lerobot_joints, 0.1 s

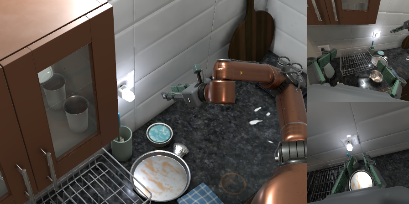R joints -17 76 49 134 -129 101 58, 392 -574 446, 57 -55 -61, -69 -72 -1, 36. L joints 44 53 -25 118 -96 47 -18, 523 10 476, 44 -84 -33, -90 -39 -21, 138. Torso joints 565. Camera 446 640 1779, 0 -66 -75, -100 -3 2
{"right_j1.pos": -17.1, "right_j2.pos": 75.7, "right_j3.pos": 49.3, "right_j4.pos": 133.7, "right_j5.pos": -128.9, "right_j6.pos": 100.8, "right_j7.pos": 58.3, "right_grip.pos": 26, "left_j1.pos": 44.0, "left_j2.pos": 53.4, "left_j3.pos": -24.7, "left_j4.pos": 117.9, "left_j5.pos": -96.3, "left_j6.pos": 47.4, "left_j7.pos": -18.4, "left_grip.pos": 100, "t1.pos": 565.3}

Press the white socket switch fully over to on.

{"right_j1.pos": -20.6, "right_j2.pos": 78.4, "right_j3.pos": 52.9, "right_j4.pos": 135.1, "right_j5.pos": -125.3, "right_j6.pos": 101.0, "right_j7.pos": 61.4, "right_grip.pos": 55, "left_j1.pos": 44.1, "left_j2.pos": 53.4, "left_j3.pos": -24.7, "left_j4.pos": 117.8, "left_j5.pos": -96.4, "left_j6.pos": 47.4, "left_j7.pos": -18.3, "left_grip.pos": 100, "t1.pos": 565.3}
